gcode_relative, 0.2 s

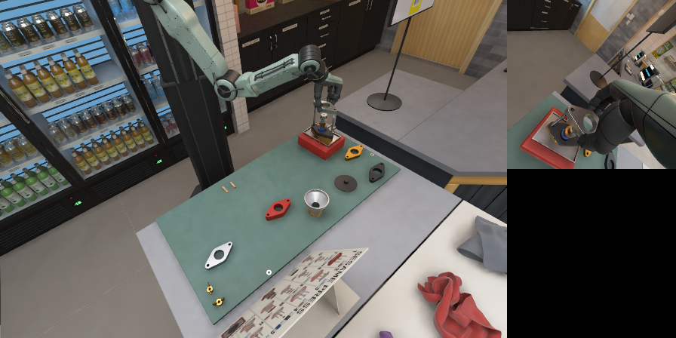R 333 537 1083, 6 2 -100, -41 91 0, 49, tips 19 21 149, 31 89 150, 8 89 150, -13 52 67. Base. Camera 1157 55 1685, -68 12 -72, 27 96 -10

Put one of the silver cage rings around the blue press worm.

G91 G1 X0.1 Y-0.5 Z-5.4 A-0.3 B-0.4 C-0.5 S34.4
